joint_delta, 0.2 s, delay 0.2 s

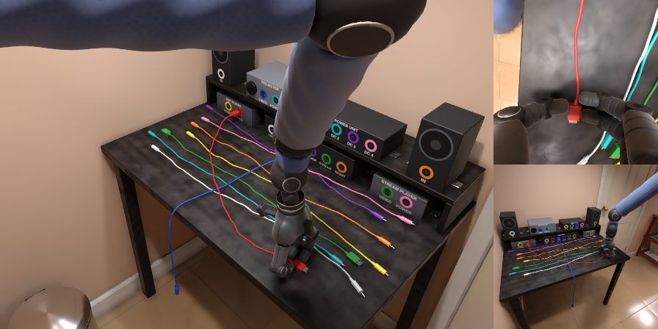R joints 65 105 -116 104 -42 -11 128, 215 -845 3, -5 -10 -99, 74 -67 4, 16, tips 0 -22 158, 15 14 159, -15 19 161. Torso joints 831. Base. Camera -411 -650 775, 80 -10 -60, -12 -99 1

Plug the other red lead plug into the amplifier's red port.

R500499499499500500500498t500499500i500494501m500500500 B500500500
